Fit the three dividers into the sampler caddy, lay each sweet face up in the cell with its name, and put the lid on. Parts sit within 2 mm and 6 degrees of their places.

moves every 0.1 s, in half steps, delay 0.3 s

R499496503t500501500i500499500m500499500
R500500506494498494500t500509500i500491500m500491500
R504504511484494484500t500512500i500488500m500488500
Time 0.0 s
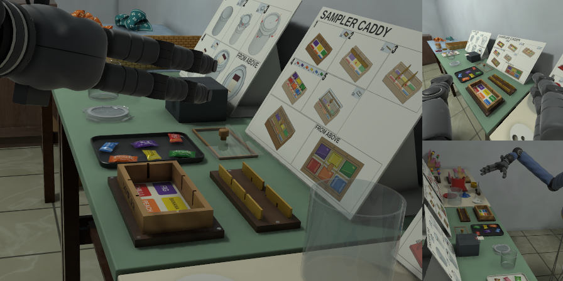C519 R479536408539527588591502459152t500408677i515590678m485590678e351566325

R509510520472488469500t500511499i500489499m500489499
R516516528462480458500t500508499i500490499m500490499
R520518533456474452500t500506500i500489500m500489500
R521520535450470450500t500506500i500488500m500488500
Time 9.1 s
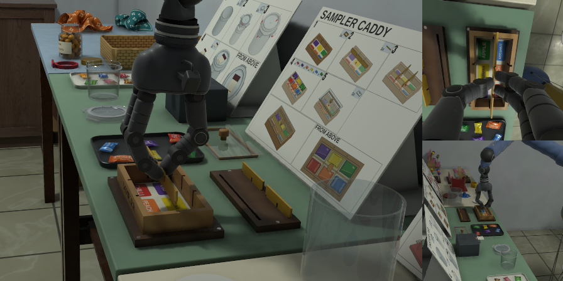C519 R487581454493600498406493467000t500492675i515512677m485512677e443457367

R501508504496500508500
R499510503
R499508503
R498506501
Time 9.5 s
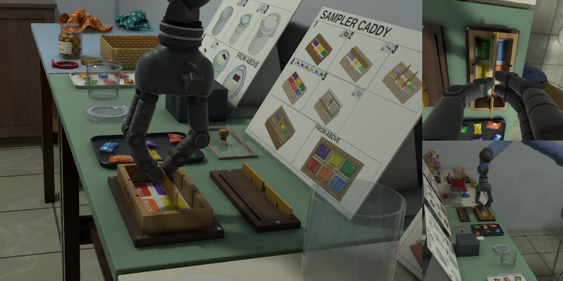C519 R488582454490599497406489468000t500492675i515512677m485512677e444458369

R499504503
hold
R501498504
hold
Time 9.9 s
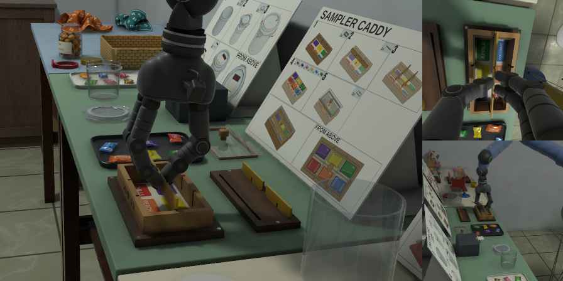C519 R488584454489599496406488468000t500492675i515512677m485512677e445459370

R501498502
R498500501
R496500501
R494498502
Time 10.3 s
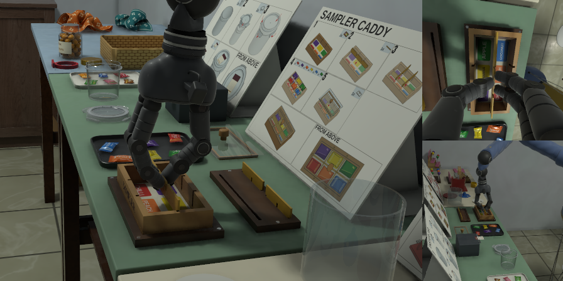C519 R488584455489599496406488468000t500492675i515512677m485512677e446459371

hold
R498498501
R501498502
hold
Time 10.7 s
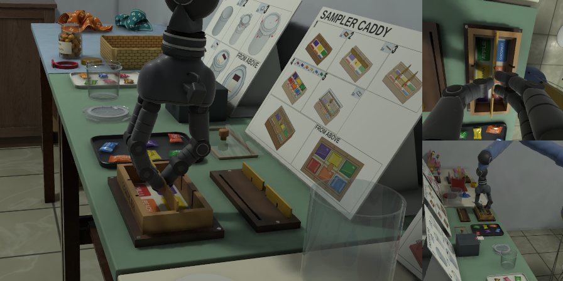C519 R488585455489599496406488468000t500492675i515512677m485512677e446460371

R499498503
hold
R498500501t500517491m500484493
hold
hold
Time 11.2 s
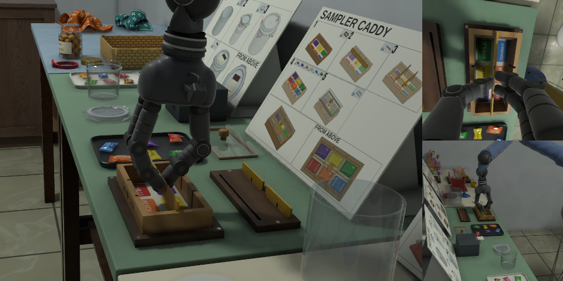C519 R488585455489599496406488468000t500492675i515512677m485512677e446460371

R497496503
hold
R499498503
R499504503
R498508501
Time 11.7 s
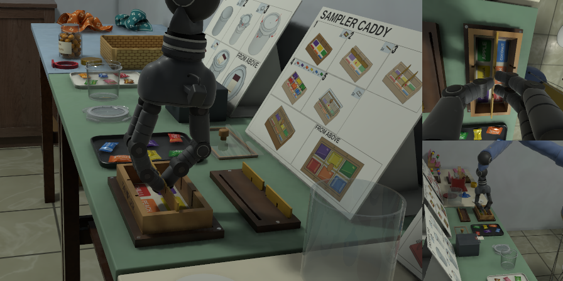C519 R488585454489599496406488468000t500492675i515512677m485512677e446460371

R498510501e502506499
R498508501e502504499
R497508503e501506497
R497506503
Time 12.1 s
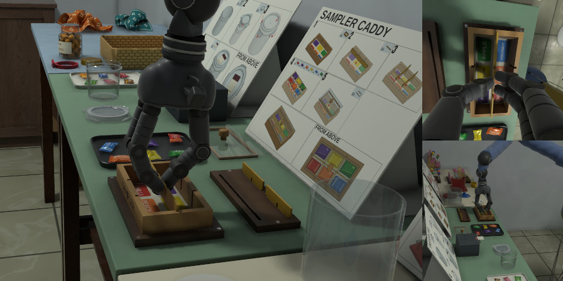C519 R488586455489599496406488468000t500492675i515512677m485512677e446461371

hold
hold
R498498501
hold
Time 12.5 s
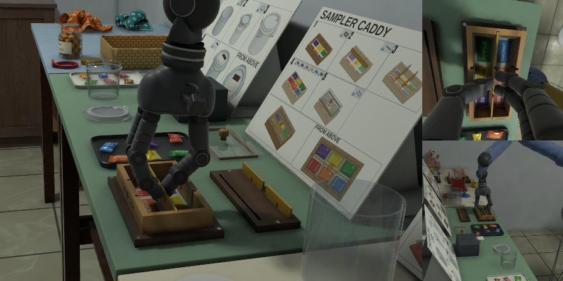C519 R488589455489599496406488468000t500492675i515512677m485512677e447461371

hold
R499496503t500514493i500488495m500487494
R499494503t500505498i500495498m500495498
Rt500499500i500501500m500501500
Rt500498500i500502500m500502500
R496494501t500497500i500503500m500503500
R499490503t500497500i500504500m500504500
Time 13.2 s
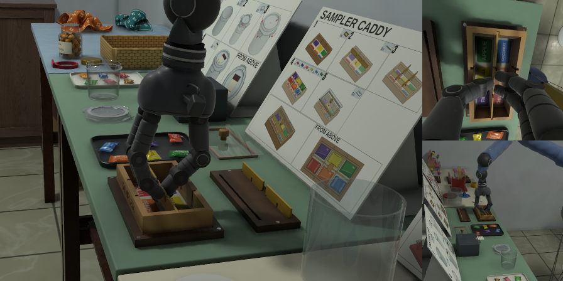C519 R488589455489599496406488468000t500492675i515512677m485512677e447461371

R499482503t500497500
R498474501t500495500i500501500m500501500
R498468501t500495500i500501500
R501466502t500496501m500501500
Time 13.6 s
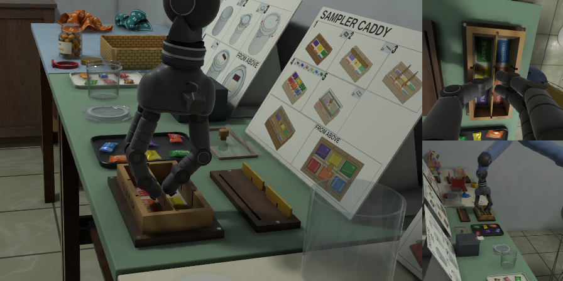C519 R488588455489599496406488468005t500488676i515515678m485515678e446461371

R514470504502500499500t500497501
R531476504501500497500
R552488503501500496500e510496516
R570498505502500493500e513500519
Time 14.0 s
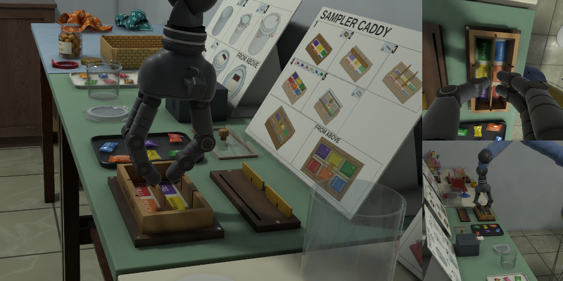C519 R488583454489599496406489468011t500483676i515517678m485517678e445458370

R584504504503500490500
R590508502503500490500
R590510502502500489500
R589510505502500489500
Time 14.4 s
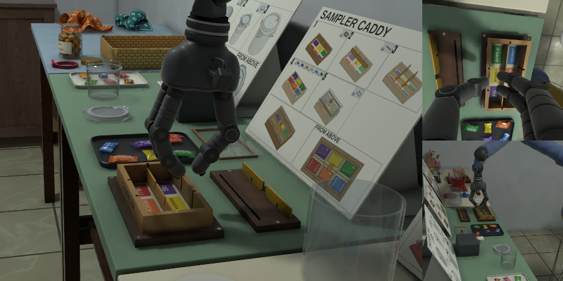C519 R499580455492600498406492467014t500481676i515517678m485518678e447456374

R580508504502500489500e519514525
R566510502503500490500e516512522
R547514502502500493500
R532520501
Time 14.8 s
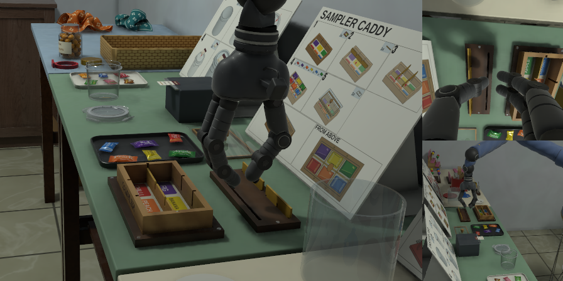C519 R519582456498600500406498467014t500481676i515517678m485518678e451460379

R518520502501500496500
R503520503
R496516501
R496510501
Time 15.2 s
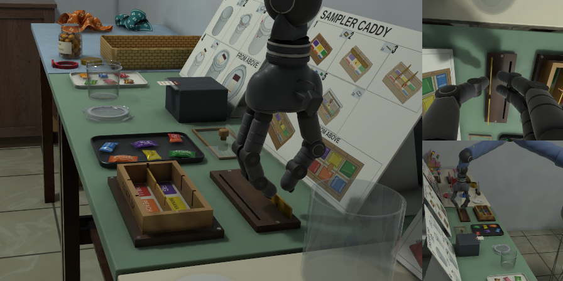C519 R531586456502600501406502467014t500481676i515517678m485518678e454462384

R499506503
R499502503
hold
hold
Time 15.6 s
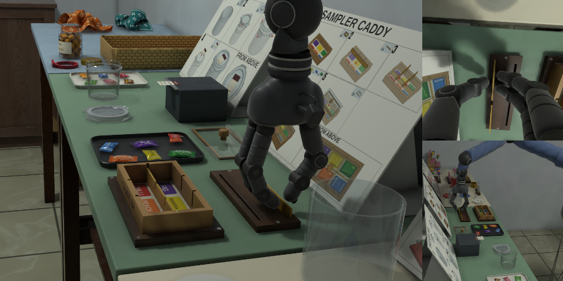C519 R531590456503600501406503467014t500481676i515517678m485518678e455465383

Rt500504500i500497500m500497500
Rt500505500i500496500m500496500
Rt500505500m500496500
Rt500505500i500496500m500496500
Rt500505500i500496500m500496500
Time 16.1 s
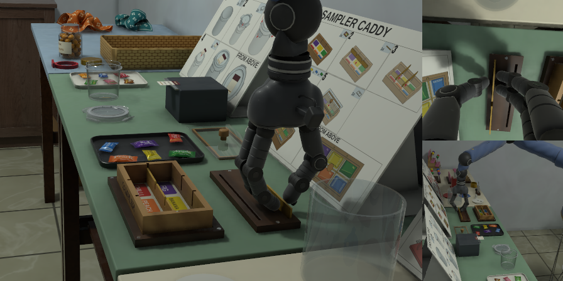C519 R531591456503600501406503467011t500483677i515516678m485516678e455465383

Rt500505500m500496500
Rt500499500i500501500m500499500
R499496503t500507497i500495498m500495498
R499494503t500515492i500488495m500489495
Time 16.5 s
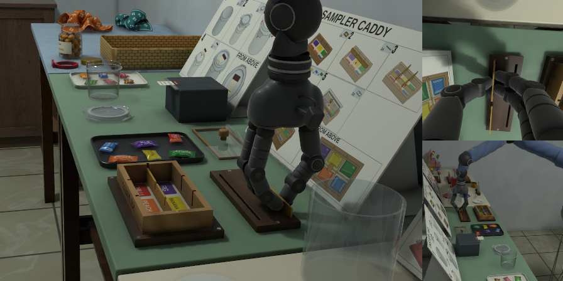C519 R531591456503600501406503467001t500489677i515512678m485512678e455465383

R499488503t500521489i500484493m500484493
R498484501m500484493
R498482501i500484493m500484493
R496480501500502500500
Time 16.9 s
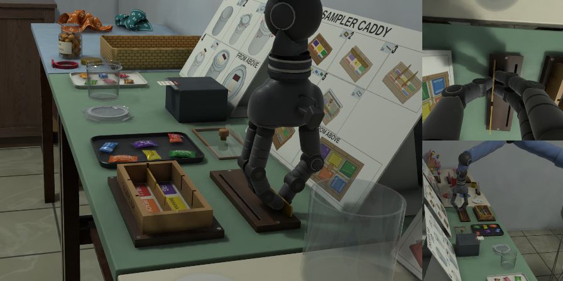C519 R531590456503600501406503467000t500491676i515511677m485511678e455465383

R483474500500512500500
R467470497501524502500
R451472492501546504500
R438476488504568505500e475510452
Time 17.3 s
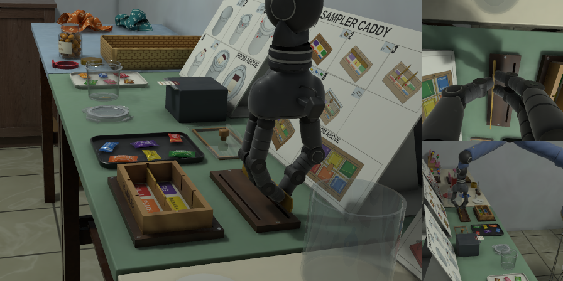C519 R531587456503600502405504469000t500491676i515511677m485511677e454463383

R430478487504582505500e471512447
R427480485505586507500e468514445
R428480487503588509500
R428480487503588509500
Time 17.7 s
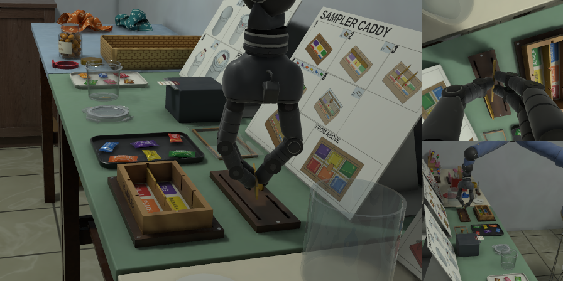C519 R520581453502600503400502508000t500491676i515511677m485511677e449463375

R428482487503586509500e467492461
R430484487503584509500e464478464
R435492489501570508500e469476471
R442508491501554508500e474486475
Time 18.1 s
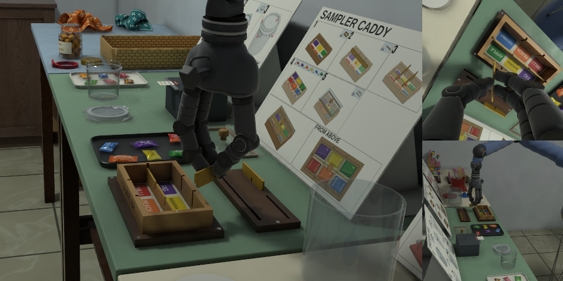C519 R505578450500600505425497566000t500491676i515511677m485511677e442466363

R460516495499532504500e486500484
R475522496499514503500e493512486
R487514500501504502500
hold
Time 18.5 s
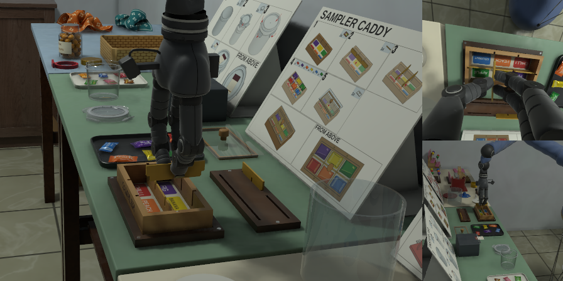C519 R493577448498600507461493592000t500491676i515511677m485511677e435460356

R496498501
hold
hold
hold
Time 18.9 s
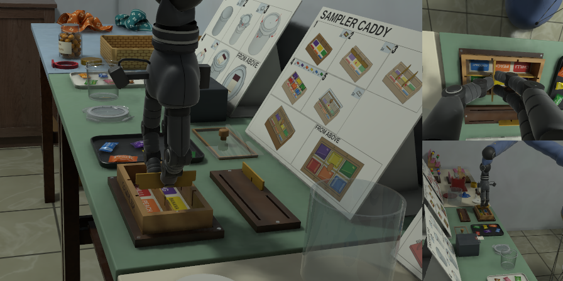C519 R490581447498600507467493594000t500491676i515511677m485511677e434462355

R499498503
R498502501496500499500
R498506501495500498500
R499508503
R498508501
R498508501
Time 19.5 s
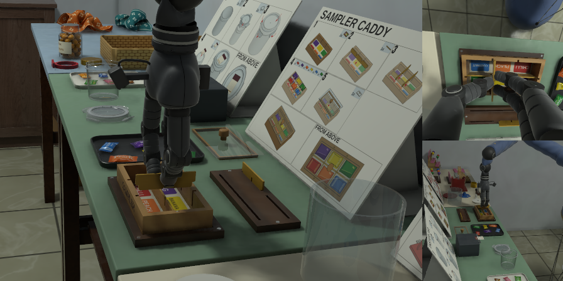C519 R490581447498600506467494594000t500491676i515511677m485511677e435462356

R498506501
hold
R498502501t500518491m500483492
R500498500
